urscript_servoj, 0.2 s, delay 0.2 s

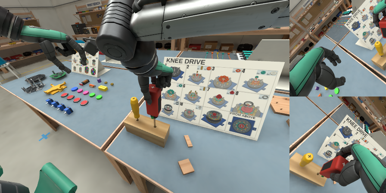R joints 130 -2 -90 96 81 -93 98, 413 158 1031, 1 -2 -100, 100 -2 1, 36, tips 15 20 125, 23 70 125, 5 71 126, -10 43 56, -22 42 51. L joints 108 112 -58 115 115 -78 -10, 373 433 1120, 17 -6 -98, -92 34 -18, 40, tips 15 -19 125, 23 -75 126, 6 -74 125, -10 -41 66, -21 -39 60. Torso joints 183. Base. Head 27 28. Camera 171 42 1239, 67 41 -62, 45 -89 -9
servoj([2.2713, -0.0413, -1.5662, 1.6772, 1.4152, -1.6303, 1.7170]) # right
rq_move(161) # right
set_thumb([0.015, 0.020, 0.125]) # right
set_index([0.023, 0.070, 0.125]) # right
set_middle([0.005, 0.071, 0.126]) # right
set_ring([-0.010, 0.043, 0.056]) # right
set_little([-0.022, 0.042, 0.051]) # right
servoj([1.8809, 1.9522, -1.0143, 2.0129, 2.0070, -1.3610, -0.1787]) # left
rq_move(148) # left
set_thumb([0.015, -0.019, 0.125]) # left
set_index([0.023, -0.075, 0.126]) # left
set_middle([0.006, -0.074, 0.125]) # left
set_ring([-0.010, -0.041, 0.066]) # left
set_little([-0.021, -0.039, 0.060]) # left
set_torso([0.183])
set_base([0.000, 0.000, 0.0000])
set_head([0.4793, 0.4853])

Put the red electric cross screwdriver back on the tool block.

servoj([2.2337, -0.0455, -1.6292, 1.7220, 1.3736, -1.5824, 1.7764]) # right
rq_move(201) # right
set_thumb([0.018, 0.051, 0.116]) # right
set_index([0.021, 0.054, 0.121]) # right
set_middle([0.005, 0.054, 0.120]) # right
set_ring([-0.010, 0.043, 0.055]) # right
servoj([1.8793, 1.9535, -1.0187, 2.0150, 2.0059, -1.3570, -0.1797]) # left
set_middle([0.005, -0.074, 0.125]) # left
set_torso([0.184])
set_base([0.000, 0.000, -0.0001])
